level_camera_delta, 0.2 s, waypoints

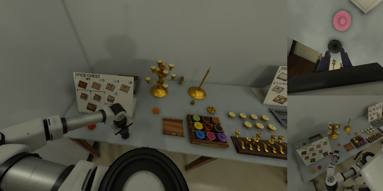R -119 641 271, 1 100 0, 79 -1 61, 30. Base. Head 0 48. Camera 696, 0 74 67, 100 0 0

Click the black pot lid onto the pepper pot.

R499524500500500500500 E501501
